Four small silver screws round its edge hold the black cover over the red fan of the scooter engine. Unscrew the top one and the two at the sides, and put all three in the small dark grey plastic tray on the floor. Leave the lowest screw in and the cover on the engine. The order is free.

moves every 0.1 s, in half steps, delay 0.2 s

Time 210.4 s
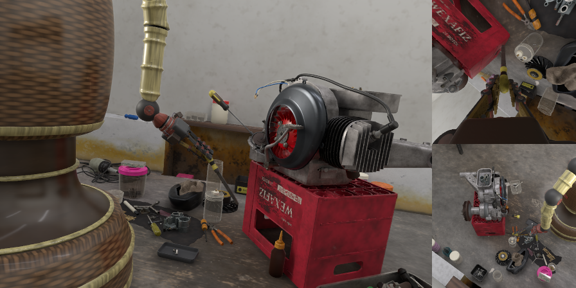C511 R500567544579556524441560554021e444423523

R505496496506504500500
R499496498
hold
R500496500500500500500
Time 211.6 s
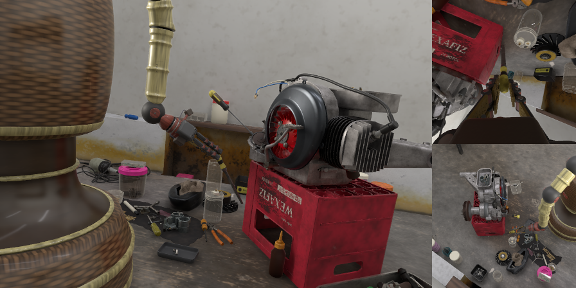C511 R508565541582551526453535581021e449425519

R503496497
hold
hold
hold
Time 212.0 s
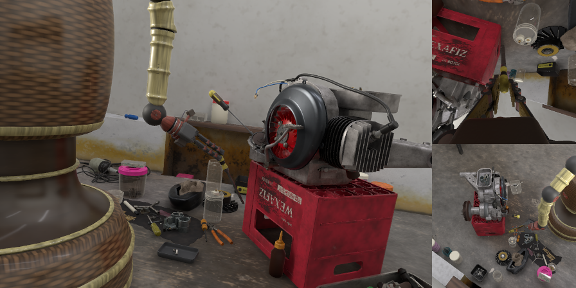C511 R509565540583550526455531584021e449426518

hold
R504500501
R511506503
R521514508501502497500
R529520512
R533526512501502497500
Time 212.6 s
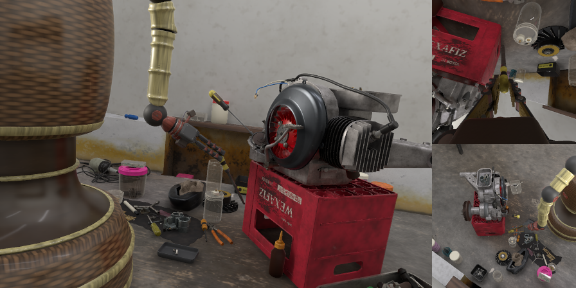C511 R510567541583550526455531584021e450428517

R536526513501502497500
R536526513501504497500
R536526513503504497500
R536526513
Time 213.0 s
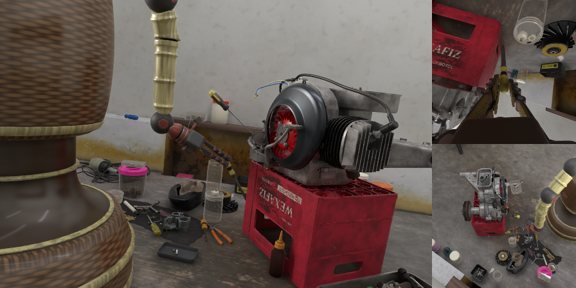C511 R518573544584548524458531585021e452437514

R534526514501502497500
R536522513501502497500
R533520512501502497500
R533512510
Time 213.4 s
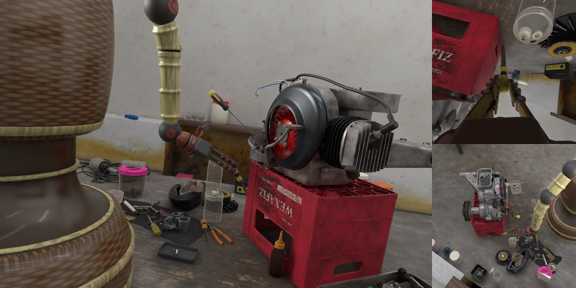C511 R526579547586546523460531586021e453447511

R530506509
R532502508
R534500508501498497500
R532502506
